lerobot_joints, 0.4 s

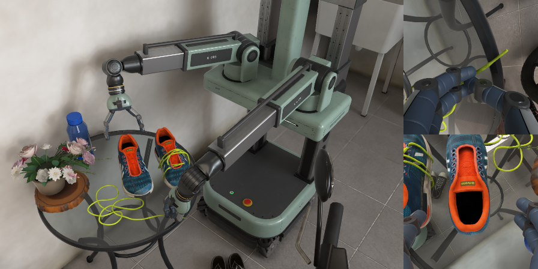R joints 19 97 154 27 -90 14, 649 -255 822, 24 40 -88, 86 -52 0, 115, tips 0 -67 146, 12 65 147, -12 65 147. L joints -1 86 261 23 -83 -111, 742 69 696, 5 -38 -92, 33 88 -35, 0, tips 0 0 142, 12 -2 145, -12 -1 146. Torso joints 460. Camera 1319 698 1758, -58 -50 -64, -65 76 1
{"right_j1.pos": 18.8, "right_j2.pos": 96.8, "right_j3.pos": 153.8, "right_j4.pos": 27.5, "right_j5.pos": -90.3, "right_j6.pos": 14.1, "right_grip.pos": 91, "right_thumb_x.pos": 0.0, "right_thumb_y.pos": -66.6, "right_thumb_z.pos": 145.6, "right_index_x.pos": 11.5, "right_index_y.pos": 65.1, "right_index_z.pos": 146.5, "right_middle_x.pos": -11.5, "right_middle_y.pos": 65.2, "right_middle_z.pos": 147.0, "left_j1.pos": -0.5, "left_j2.pos": 85.9, "left_j3.pos": 260.9, "left_j4.pos": 22.8, "left_j5.pos": -82.9, "left_j6.pos": -110.5, "left_grip.pos": 0, "left_thumb_x.pos": 0.0, "left_thumb_y.pos": 0.0, "left_thumb_z.pos": 141.6, "left_index_x.pos": 11.5, "left_index_y.pos": -1.7, "left_index_z.pos": 144.6, "left_middle_x.pos": -11.5, "left_middle_y.pos": -0.9, "left_middle_z.pos": 145.6, "t1.pos": 460.4}

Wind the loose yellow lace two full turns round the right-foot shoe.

{"right_j1.pos": 15.5, "right_j2.pos": 90.3, "right_j3.pos": 158.3, "right_j4.pos": 27.4, "right_j5.pos": -83.6, "right_j6.pos": 13.1, "right_grip.pos": 91, "right_thumb_x.pos": 0.0, "right_thumb_y.pos": -66.5, "right_thumb_z.pos": 145.6, "right_index_x.pos": 11.5, "right_index_y.pos": 64.6, "right_index_z.pos": 147.0, "right_middle_x.pos": -11.5, "right_middle_y.pos": 65.1, "right_middle_z.pos": 147.0, "left_j1.pos": 2.5, "left_j2.pos": 85.8, "left_j3.pos": 258.0, "left_j4.pos": 22.8, "left_j5.pos": -84.0, "left_j6.pos": -113.4, "left_grip.pos": 0, "left_thumb_x.pos": 0.0, "left_thumb_y.pos": -14.3, "left_thumb_z.pos": 132.6, "left_index_x.pos": 11.5, "left_index_y.pos": 12.0, "left_index_z.pos": 137.1, "left_middle_x.pos": -11.5, "left_middle_y.pos": 14.9, "left_middle_z.pos": 136.8, "t1.pos": 460.3}
